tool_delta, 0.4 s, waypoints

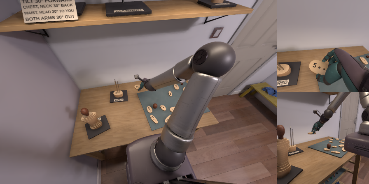R 14 633 553, -44 89 14, 31 1 95, 27, tips 15 18 124, 15 75 125, 6 45 63, -10 42 56, -22 42 51. Base. Camera 805, 0 79 62, 100 0 0

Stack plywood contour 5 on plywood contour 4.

R675508486522503459485t501518497i502483497m500500500r500499501l500500500 B500500500
